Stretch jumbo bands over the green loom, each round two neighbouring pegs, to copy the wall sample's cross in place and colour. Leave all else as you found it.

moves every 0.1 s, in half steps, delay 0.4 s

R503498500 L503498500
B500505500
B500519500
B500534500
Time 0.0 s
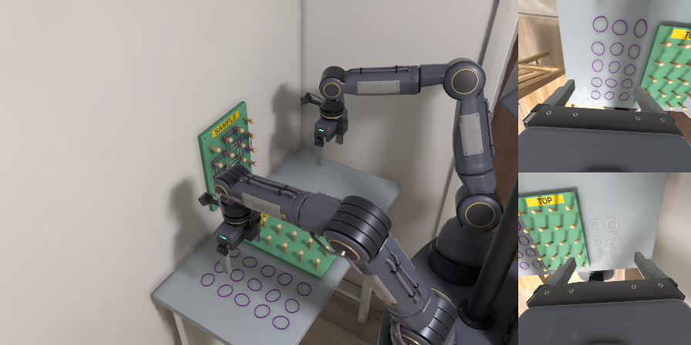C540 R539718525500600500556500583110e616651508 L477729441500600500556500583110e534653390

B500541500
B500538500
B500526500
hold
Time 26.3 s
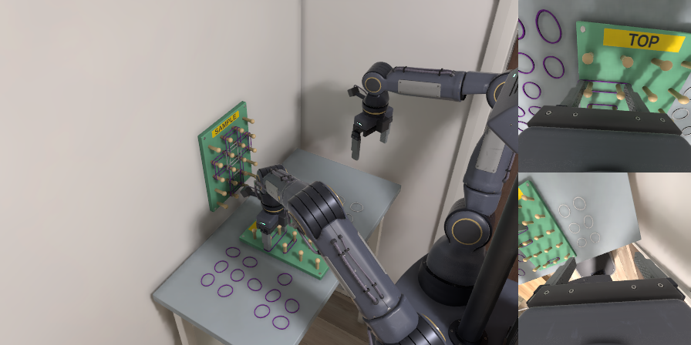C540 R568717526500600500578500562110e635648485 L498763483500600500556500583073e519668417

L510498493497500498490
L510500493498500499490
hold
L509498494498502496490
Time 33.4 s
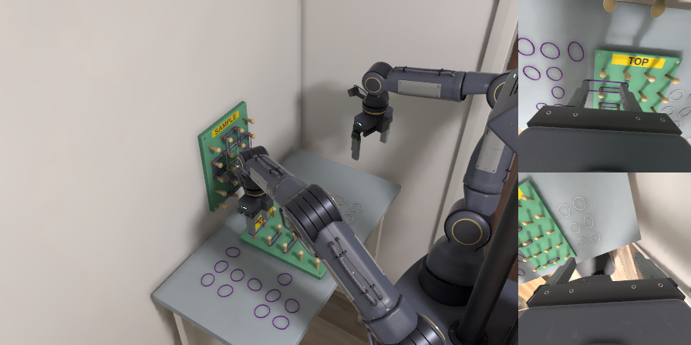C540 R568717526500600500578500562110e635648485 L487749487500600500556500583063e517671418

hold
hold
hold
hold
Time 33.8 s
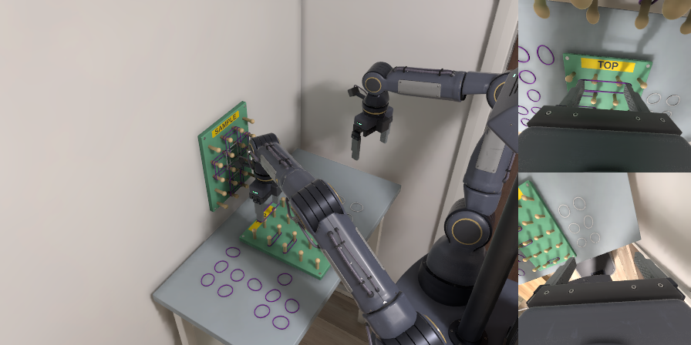C540 R568717526500600500578500562110e635648485 L493751502500600499556501583074e521679430

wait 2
L501500496
hold
L500498497
hold
L501500498
L501510498
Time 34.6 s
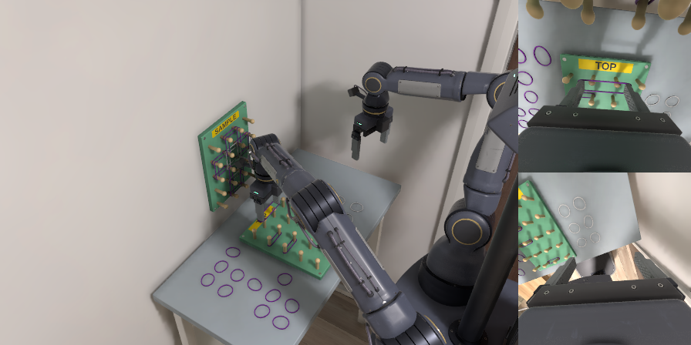C540 R568717526500600500578500562110e635648485 L493752502500600500556500583074e521679430

L501522498
L500532497
L500540497
L502538497
L506532495
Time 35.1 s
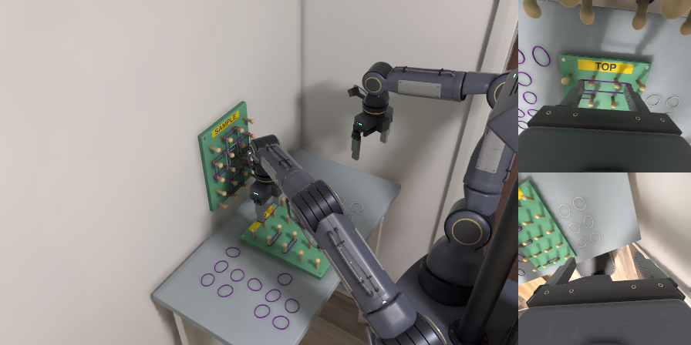C540 R568717526500600500578500562110e635648485 L493754502500600500556500583074e520679430

L515516489
L524504480
L524496480
L520498485
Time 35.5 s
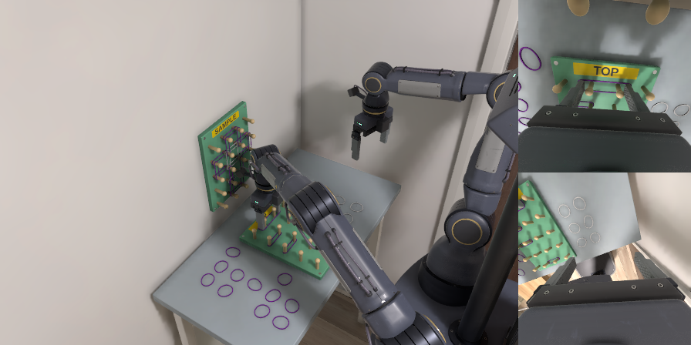C540 R568717526500600500578500562110e635648485 L493762502500600500556500583074e519681431

hold
L510498493500500497490
L507498493500500497490
L507498493500500497490
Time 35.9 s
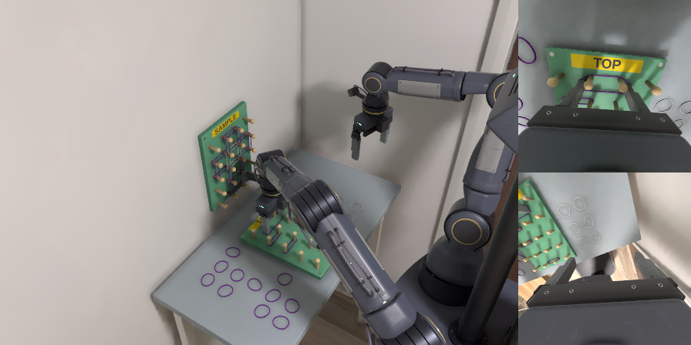C540 R568717526500600500578500562110e635648485 L497763500499600501556500583074e520678429

L507498493498500499490
L506500495498502499490
L506500495498502499490
L506500495498500496490
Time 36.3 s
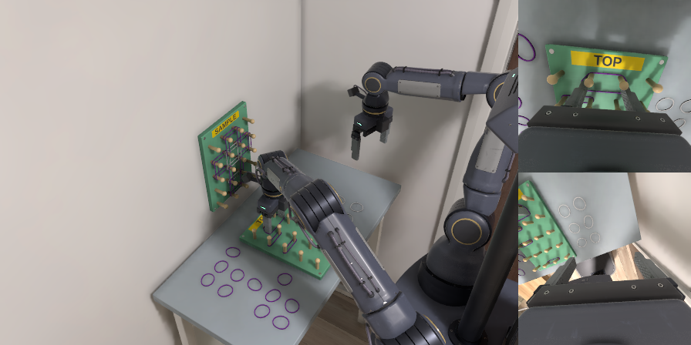C540 R568717526500600500578500562110e635648485 L497763499499600501556500583063e521677428

L506498495498500496490
L505498496498500499490
L505498496498500499490
L505498496500500497490
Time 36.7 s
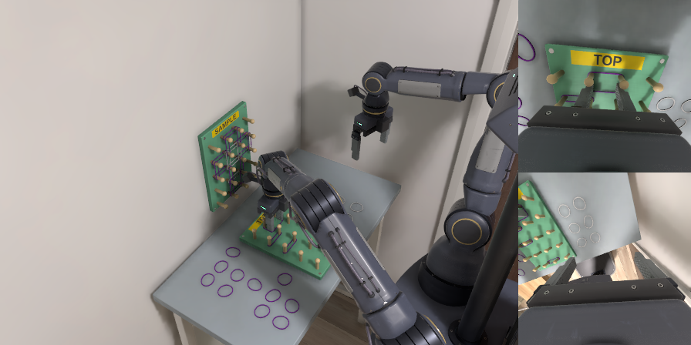C540 R568717526500600500578500562110e635648485 L497763499499600501556500583041e521677428

L505500496500500497490
hold
hold
hold
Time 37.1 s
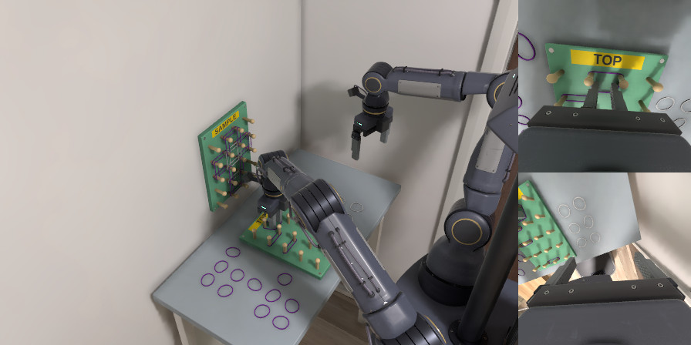C540 R568717526500600500578500562110e635648485 L497763499499600501556500583021e521677428

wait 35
L498496499
L490494503
L485492507
L482490512
L475490514
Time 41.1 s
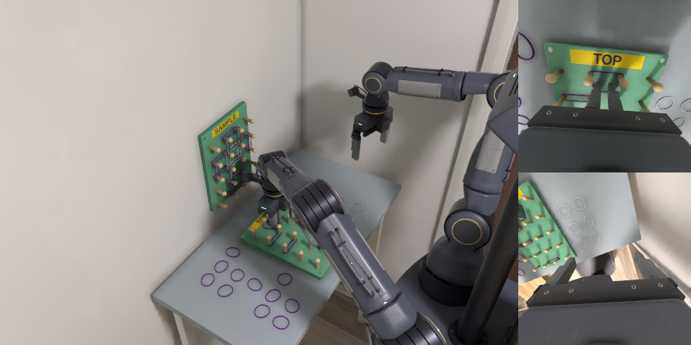C540 R568717526500600500578500562110e635648485 L498763499500600501556500583012e520677429

L465490522
L468476517
L484444508
L495436504
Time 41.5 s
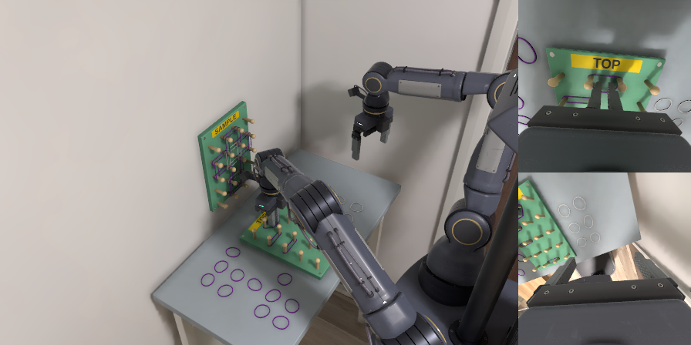C540 R568717525500600500578500562110e635648485 L496762500501600499556500583011e520679430

L500468500
hold
hold
hold
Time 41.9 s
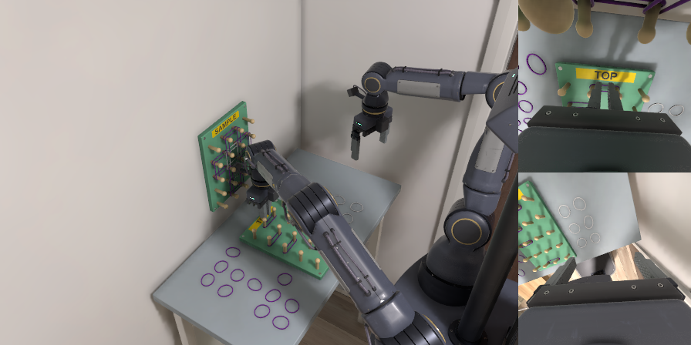C540 R568717526500600500578500562110e635648485 L490754504500600500556500583011e520682432

L490490486500500500489
L476482471
L457486447
L441494428
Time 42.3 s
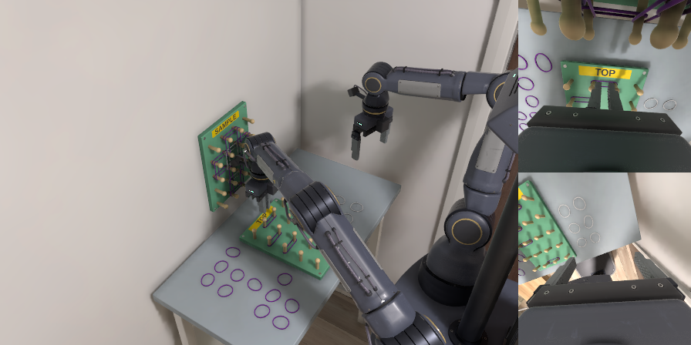C540 R568717526500600500578500562110e635648485 L490752504500600500556500583011e520682432

L430502418e462482443
L430510418e462488443
L437530423e465498453
L449548437
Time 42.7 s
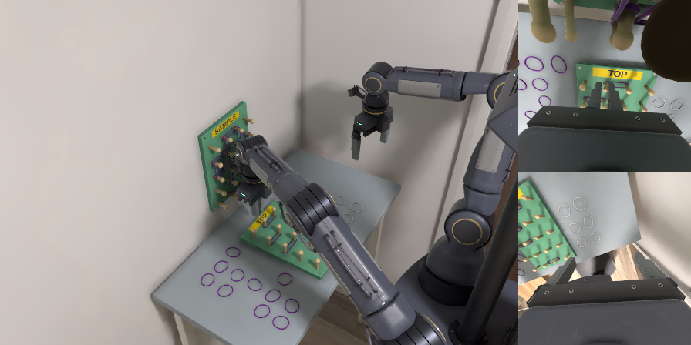C540 R568717526500600500578500562110e635648485 L483750496500600500556500583006e518679428

L466554461
L480542486
L493522500
L498508499
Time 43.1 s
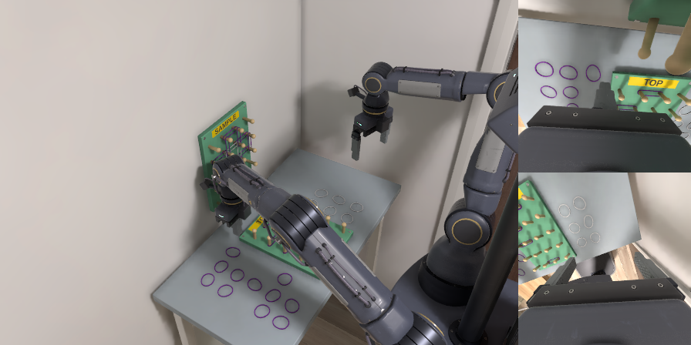C540 R568717526500600500578500562110e635648485 L469755480500600500556499583000e510676416

hold
hold
hold
hold
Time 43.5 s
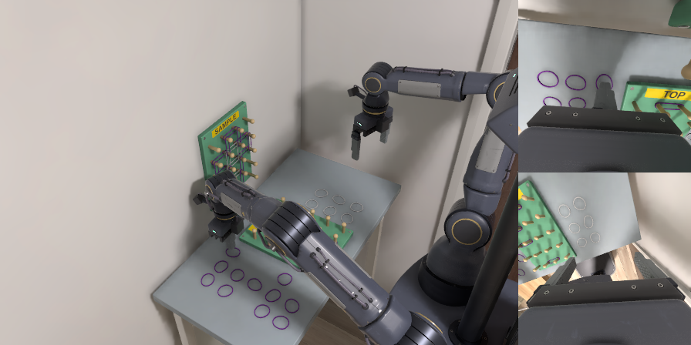C540 R568717526500600500578500562110e635648485 L465762477500600500556500583000e506679415

L502498501
hold
L503498500
hold
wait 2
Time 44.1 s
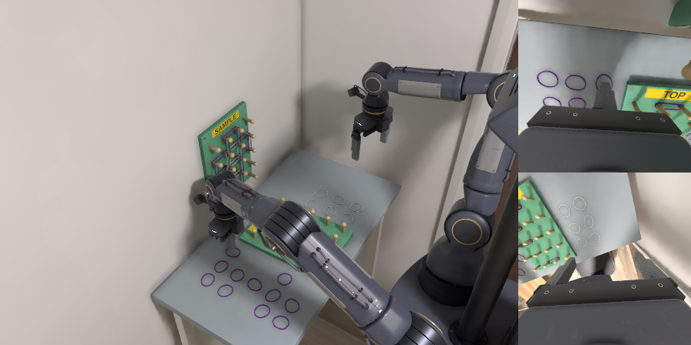C540 R568717526500600500578500562110e635648485 L465763477500600500556500583000e506679415

L503510495
L506522492
L505524493
L502518497
L500512500
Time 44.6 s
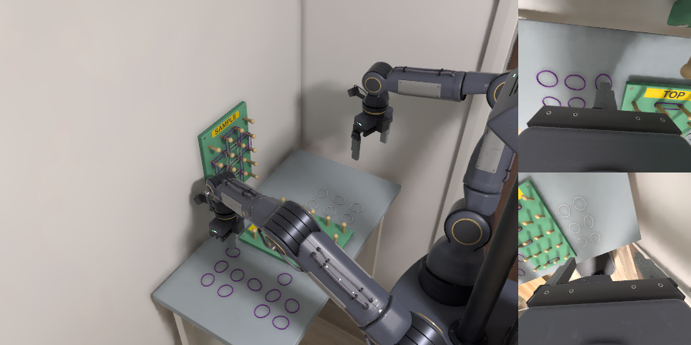C540 R568717526500600500578500562110e635648485 L465763477500600500556500583000e506679415

L501508498502500501532
hold
hold
hold
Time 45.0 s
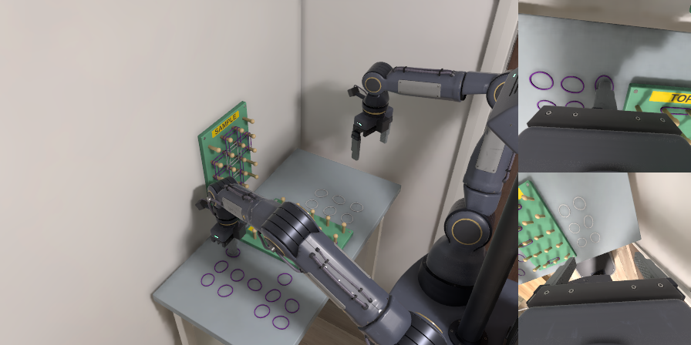C540 R568717526500600500578500562110e635648485 L466767477500600500556500583000e506680415

hold
hold
L497500493
L497484493
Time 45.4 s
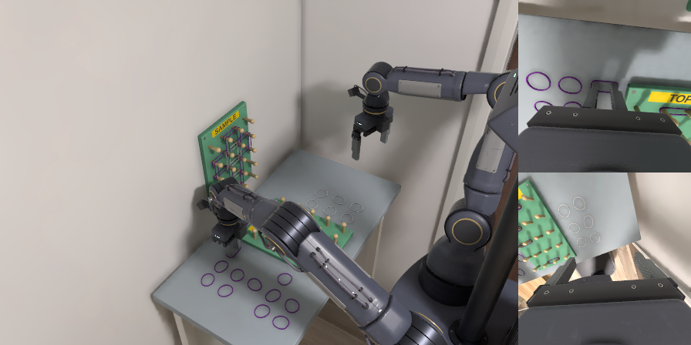C540 R568717526500600500578500562110e635648485 L467768477500600501556499583029e506680415

L501462496
L515432506
L530418516500500500540
L554428534500500500540
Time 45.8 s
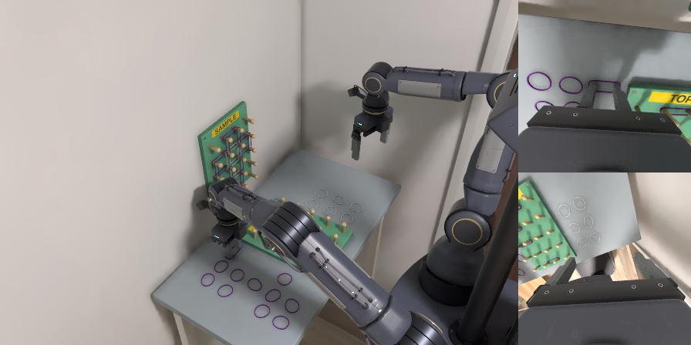C540 R568717526500600500578500562110e635648485 L466767477500600501556500583031e506680415

L577456547500500500540
L588478555500500500540
L590492557498500499540
L591498558498500499534
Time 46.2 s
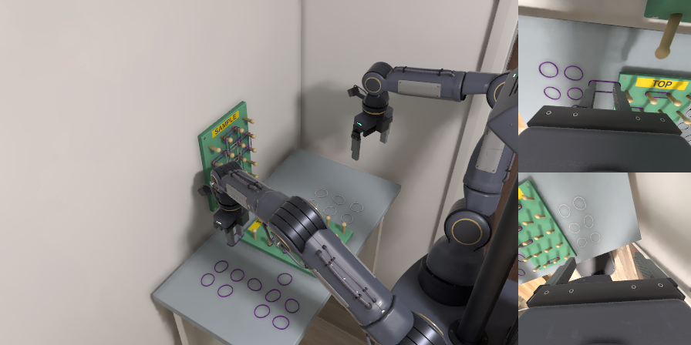C540 R568717526500600500578500562110e635648485 L470753479500600501556499583031e509675414

L593498559
L589500554
L586504552
L565510539
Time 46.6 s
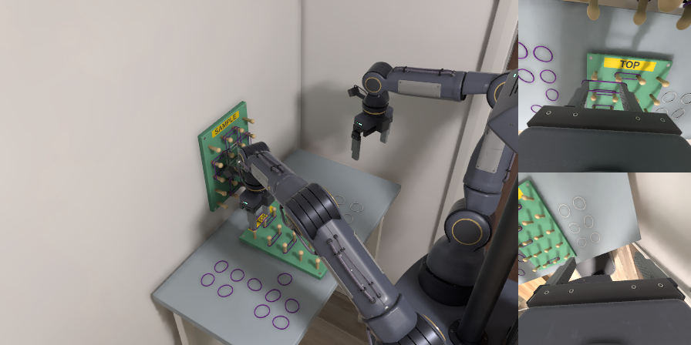C540 R568717526500600500578500562110e635648485 L489749492500600500556500583063e517672420

L540516523
L517512510
hold
hold
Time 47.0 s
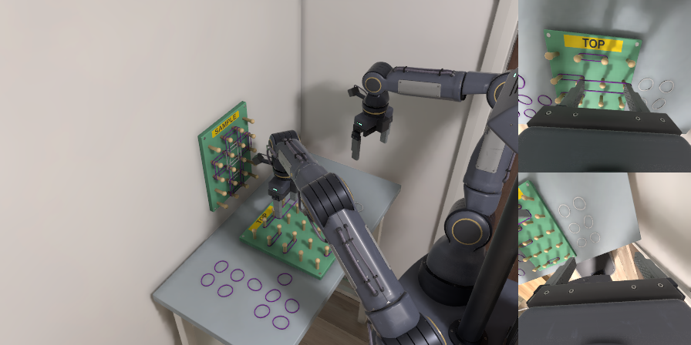C540 R568717526500600500578500562110e635648485 L508750504500600500556500583074e526673429

hold
hold
hold
L498498496
hold
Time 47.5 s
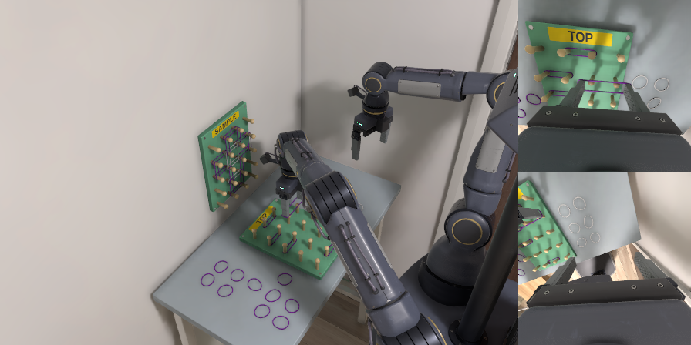C540 R568717526500600500578500562110e635648485 L511752506500600500556500583074e528674432

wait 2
L502510497
L502522497
L501534496
L500538497502500501500
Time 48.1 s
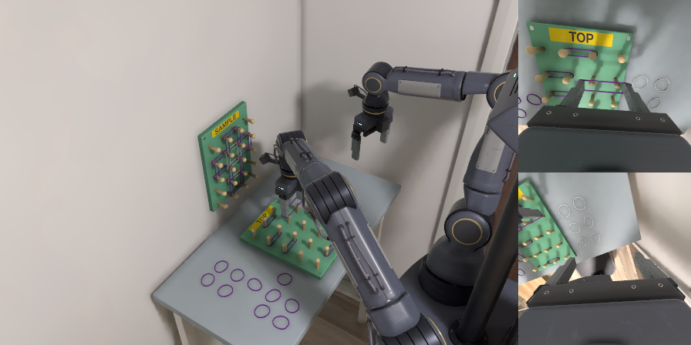C540 R568717526500600500578500562110e635648485 L511752506500600500556500583074e528674431

L501538498
L505532496
L515518489
L524504480
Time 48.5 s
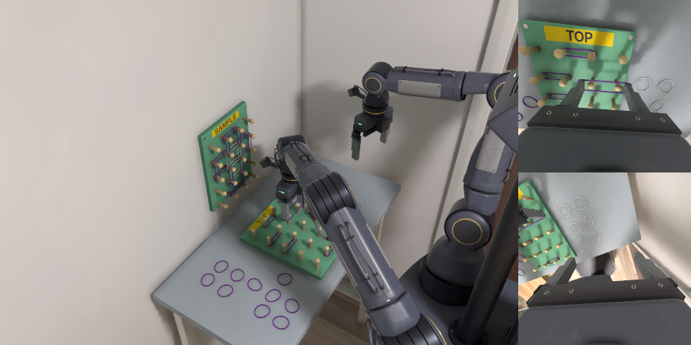C540 R568717526500600500578500562110e635648485 L511757506500600500556500583074e527675432

L526496481
L520496485e499492492
L514498488
L509498491498500499490
